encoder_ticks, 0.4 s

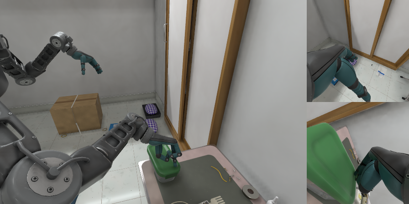R joints 28 53 -59 101 -6 -85 58, 513 -426 80, -5 -64 -77, 96 -25 15, 0, tips 21 44 81, 17 52 126, 6 43 75, -10 40 66. L joints 5 44 -3 142 43 -91 75, 430 207 308, 6 -53 -85, -91 -37 17, 96, tips 15 12 123, 21 -106 124, 4 -106 125, -13 -107 122. Torso joints 110. Base. Camera 222 -721 572, 50 73 -47, 82 -57 -2
2362,2652,1378,3193,1975,1078,2707,0,21,44,81,17,52,126,6,43,75,-10,40,66,2106,2549,2011,3662,2540,1016,2897,96,15,12,123,21,-106,124,4,-106,125,-13,-107,122,110,0,0,2048

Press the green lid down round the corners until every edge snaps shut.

2337,2689,1388,3268,1988,1044,2711,0,22,44,80,18,46,124,7,44,74,-10,40,67,2105,2549,2012,3664,2541,1014,2898,96,15,12,123,21,-106,124,4,-106,125,-13,-107,122,110,0,0,2048
